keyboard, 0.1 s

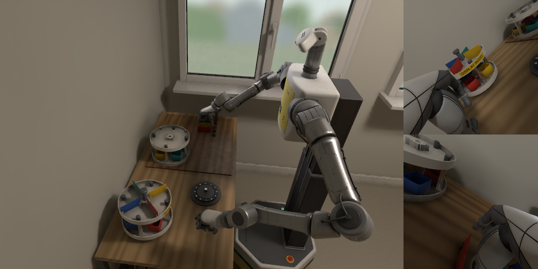R 40 1056 1544, -4 99 -11, -98 -2 19, 73, tips 9 -10 133, 16 111 135, 6 47 80, -11 44 71. L 36 981 670, -20 98 8, 90 21 -38, 12, tips 16 -31 122, 18 -72 124, 7 -47 80, -11 -43 71. Base. Camera 1129, 1 59 80, 100 -2 0

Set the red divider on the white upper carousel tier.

R> f6 x9 thumb 0 1 0 index 0 -1 0 L> x1
